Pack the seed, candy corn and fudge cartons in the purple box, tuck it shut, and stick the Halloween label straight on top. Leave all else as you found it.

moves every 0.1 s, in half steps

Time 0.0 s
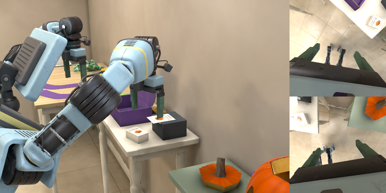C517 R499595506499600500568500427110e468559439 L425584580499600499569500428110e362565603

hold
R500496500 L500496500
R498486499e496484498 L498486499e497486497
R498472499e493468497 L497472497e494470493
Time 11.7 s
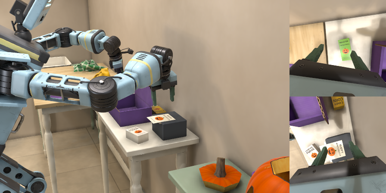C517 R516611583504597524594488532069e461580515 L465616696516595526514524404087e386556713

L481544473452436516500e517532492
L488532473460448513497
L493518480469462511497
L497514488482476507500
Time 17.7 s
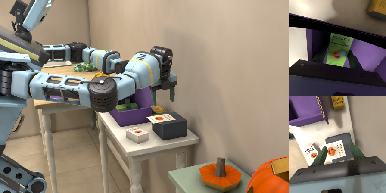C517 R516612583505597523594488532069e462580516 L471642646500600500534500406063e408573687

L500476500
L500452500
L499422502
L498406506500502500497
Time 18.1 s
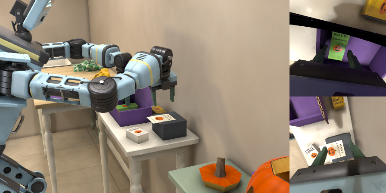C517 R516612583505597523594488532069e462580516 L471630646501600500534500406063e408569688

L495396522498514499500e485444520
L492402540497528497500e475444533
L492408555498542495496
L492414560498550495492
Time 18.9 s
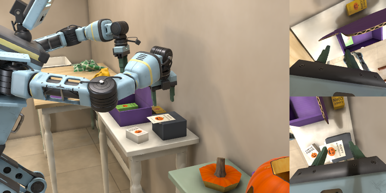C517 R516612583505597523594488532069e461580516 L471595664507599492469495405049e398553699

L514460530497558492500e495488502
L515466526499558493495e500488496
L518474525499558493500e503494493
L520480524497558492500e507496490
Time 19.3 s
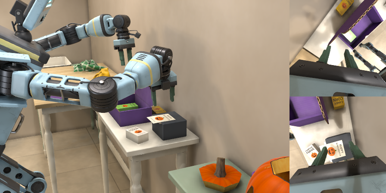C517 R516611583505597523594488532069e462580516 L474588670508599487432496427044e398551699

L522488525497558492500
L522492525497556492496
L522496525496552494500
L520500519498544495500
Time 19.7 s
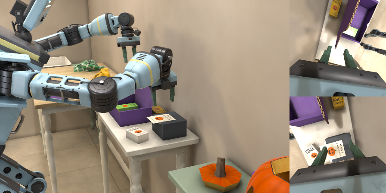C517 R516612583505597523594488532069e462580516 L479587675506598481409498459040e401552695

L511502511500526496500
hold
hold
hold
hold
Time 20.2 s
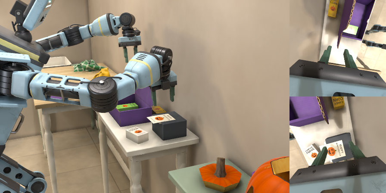C517 R516612583505597523594488532069e462580516 L480587676507598480406499466040e402552693

L497516497
L494534493501498498495
L496552490
L501558487500498500494
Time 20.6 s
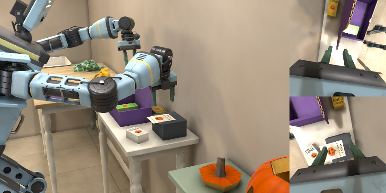C517 R516612583505597523594488532069e462580516 L479593675508598481406500465035e401556697

L503552488
L503538493500500500500e498512504
L502520496
hold
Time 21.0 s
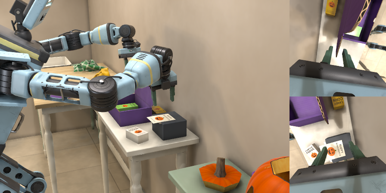C517 R516611583505597523594488532069e461579516 L479601673508598481406500465031e401560698

hold
L500498500500500500469
L500500500
hold
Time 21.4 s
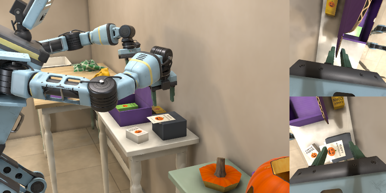C517 R516612583505597523594488532069e461579516 L479602673507598481406500465011e401560698

hold
hold
hold
L496500498502500496500
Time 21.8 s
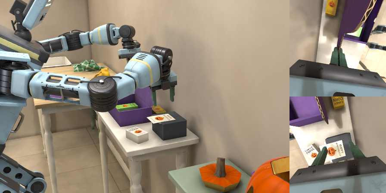C517 R516612583505597523594488532069e461579516 L479602673508598481407501464002e401560698

L491500496504500491500
L485502494508500482500
L478504491509500473500
L472506490511500468500
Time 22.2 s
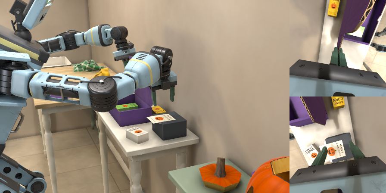C517 R516612583505597523594488532069e461579516 L476602671524596487408518465002e394561706

L468508489515500465500
L466512488516502463500
L464516487515502461500e445506544
L462518486515502461500e450508535
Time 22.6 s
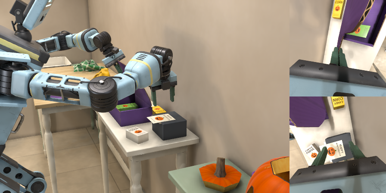C517 R516612583504597523594488532069e461580516 L468605669551586497418547468002e382562717

R498500504 L461520485516502463500
R496500520 L463522484515502465500
R492506540499500502504 L465528485513502464500
R489504563 L469524487512502466500
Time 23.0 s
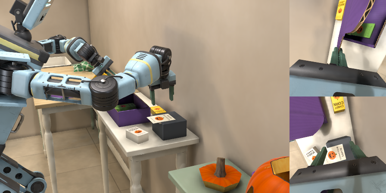C517 R515612588504597523594488532073e462580519 L461609666572569505434571475002e374568723

R485504576500498500503 L473522491512500471500
R482506584 L482516492509500480500
R485508583499498502500 L489510495505502487500
R487512581e502492568 L496506498
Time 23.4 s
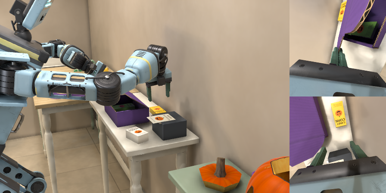C517 R511614606503597523594490534075e463580532 L457612664582557508445581479002e371574724

R490516580
R493522577
R496526572500500500503 L500500500500500500500
R497526558
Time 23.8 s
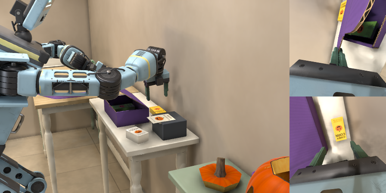C517 R510619622502597522594490534078e462579547 L457612664581558508445581479002e371575724

R500520541
R501512522
hold
hold
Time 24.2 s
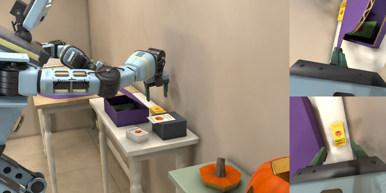C517 R510621626502597522594490534078e461579553 L457612664581558508445581479002e371575724

hold
hold
R504518502
R506540502
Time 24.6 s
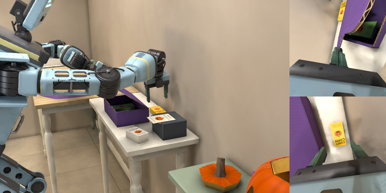C517 R510623626502597523594490534078e461580554 L457612664581558508445581479002e371575724

R507554503
R508558501
R506556500
R504552502
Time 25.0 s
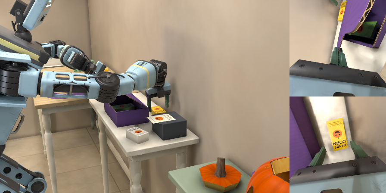C517 R512635626502597523594490534078e459585555 L457612664581558508445581479002e371575724

R506542502
R504536502501500498465
R502522501
hold
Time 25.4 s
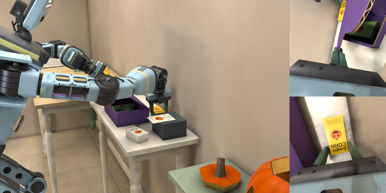C517 R512641627503597523593489534054e458588557 L457612664581558508445581479002e371575724

R500502500
hold
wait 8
R498480499
R495454496
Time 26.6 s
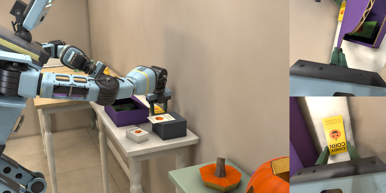C517 R512640627503597523593489534053e458588556 L457612664581558508445581479002e371575724

R496428483502502501500e517468466
R498416464501506503500
R505420437499510502500
R512434416501516503500
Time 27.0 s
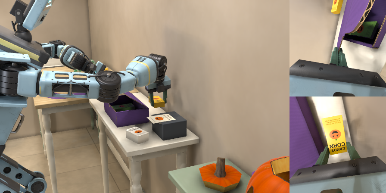C517 R512624619504597523595489530053e462582546 L457612664581558508445581479002e371575724

R514454400501526503500 L504498502498500504500
R516468391501534503500 L507494503496500509500
R515480389501538503500 L515488506495500517500e510468496
R508486388502544505500 L522484509492500525500
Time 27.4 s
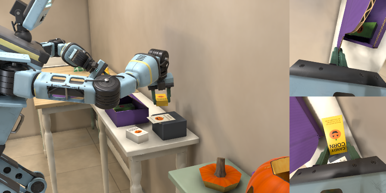C517 R515617597508597522599490507053e463582526 L458611665577564506439576477002e371571724

R493490393502550505500 L531480513489498532500
R475492400502554505500e479502400 L535478515486498538500
R454494420502556505500 L537480516488498538500
R435496438502558505500 L537482516488498538500
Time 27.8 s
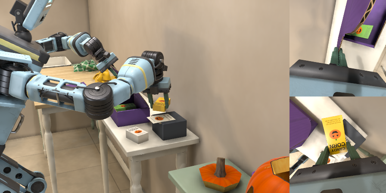C517 R510615576514597520594493468053e458583505 L466606668557582499422555471002e377563720

R419500461501558507500 L537486516486498538500
R414502483501558507500 L537488516485498539500
R416504514501556507500 L536490513485498539500
R425506544502556505500 L534494512486498538500
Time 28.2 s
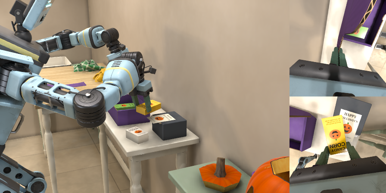C517 R492615571518597514572497431053e454585495 L473603671531594489410526466002e389560711

R439508576502550505500 L530496511488500534500
R455510596502544505500e532510589 L526498511490500528500
R464510606501536503500e532494598 L518502508493500521500
R467510608501530503500e527486600 L511502505495498513500
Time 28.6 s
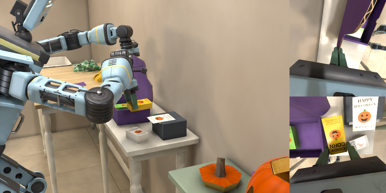C517 R482617590519598509546499411053e460587512 L479602672510598482406503465002e399559700

R470510607502520501500e518492601
R472512601502512501500e510502595 L502502501499500502500
R477510579
R486508555
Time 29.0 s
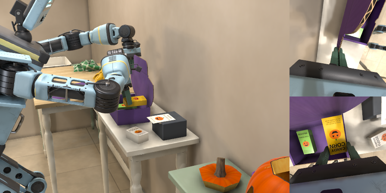C517 R476619611519598507536500407053e462586532 L479602673508598481406501465002e401559698

R493502527
hold
R500500500
hold
hold
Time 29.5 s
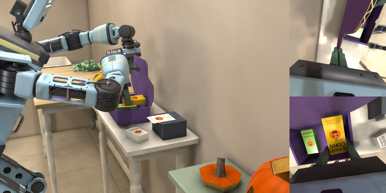C517 R475620614519598508536500407053e462587535 L479602673508598481406501465002e401559698

hold
R496516498493502497500e501488507
R490534498485504494500e502482516
R490548498485504494500e500496515
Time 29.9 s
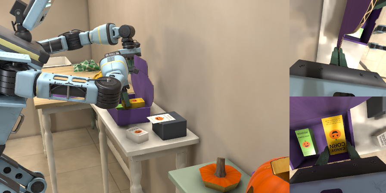C517 R474624614522598500534493406053e462585536 L479602673508598481406501465002e400559698

R494558498489504495500
R498562499
R499560502
R500550500
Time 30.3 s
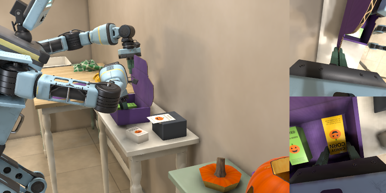C517 R473637614523597497533489406053e461590538 L480602673508598481406501465002e400559698

R500538500500500500510
R500522500500500500509
R500510500
R500502500
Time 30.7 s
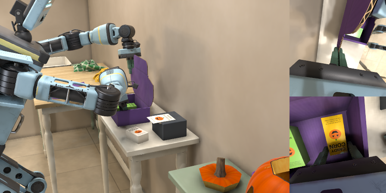C517 R473641614523597497533489406062e461593538 L479602673508598481406501465002e401559698

hold
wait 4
R500482500
R500460500
R500434500e509462504
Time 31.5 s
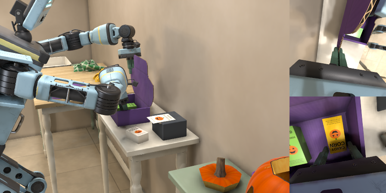C517 R473637614523597497533489406062e461591538 L479602673508598481406501465002e401559698

R502420496500498500506e511450500
R508420477500494504500e512440477
R512436455499490508516e510446452
R520464426498488510500e503472425 L500502504
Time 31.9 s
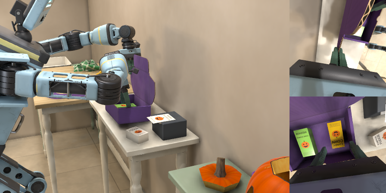C517 R475621610521598499537491408077e463579533 L479602671507597478406499466002e401560698

R525490404497484512511e496492407
R528508388496484516500
R533516377493486517514
R534522373489490515500
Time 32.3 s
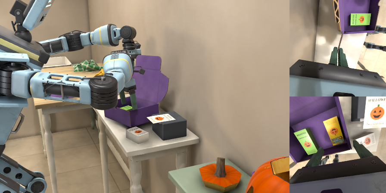C517 R480620590512599501551495414098e461579513 L479602672505597478406497466002e401560697

R528512399496486514508
R525514404496486514500
R524512412497488512504
R519510434499490508500e480494455
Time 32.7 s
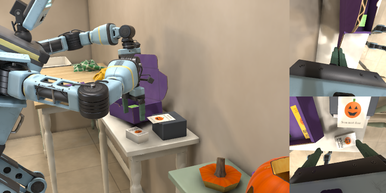C517 R485622569503600501560499420110e456580498 L479602673507598481406500465002e401559698

R512506455498492506500
R506504476
hold
hold
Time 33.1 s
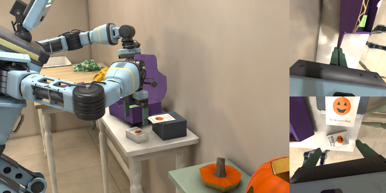C517 R487623563500600500563500422110e454579493 L479602673507598481406500465002e401559698

hold
hold
L502500501500500500500
L503500503502502501500
L504498506502504501500
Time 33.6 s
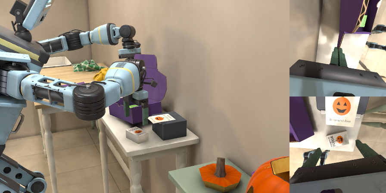C517 R487623563500600500563500422110e454579494 L479602673507598481406500465002e401559697

L505496509504508502500
L507494509504510502500
L507494509504512502500
L507494509504512500500
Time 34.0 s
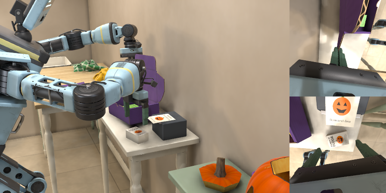C517 R487623563500600500563500422110e454579494 L481601675504599484404499472002e403558693

L507496509504512500500
L507496509504512502500
L505498509504512502500
L505500504503510499500
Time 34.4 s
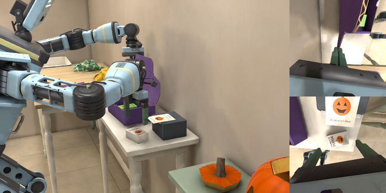C517 R487623563500600500563500422110e454579494 L482600677501599488402498480002e406557689

L504502502501506498500
L504502500500502500500
L503502499502500501500
hold
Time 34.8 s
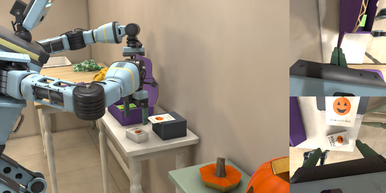C517 R487623563500600500563500422110e454579494 L483600677500599490401498483002e407557687

hold
hold
hold
hold
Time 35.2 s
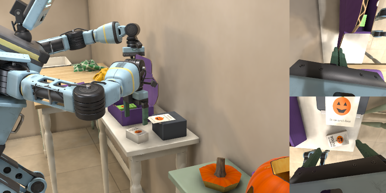C517 R487623563500600500563500422110e454579494 L483600677500599490401499483002e406557687

R502520501
R504542500500498500500
R504560502
R502568501500498500500
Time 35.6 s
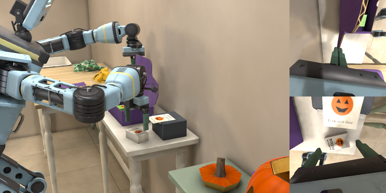C517 R487631563500600500564500423110e453582494 L482600677500599490402499483002e406557687

R502562501
R502546501
R500524500
hold
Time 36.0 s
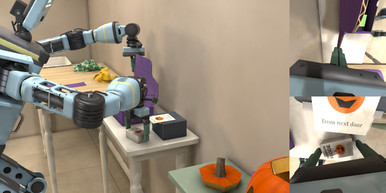C517 R487641563500600500564500423110e453586494 L483600677500599490402499483002e406557687

R500500500
R502500501500500500466
hold
R500502500
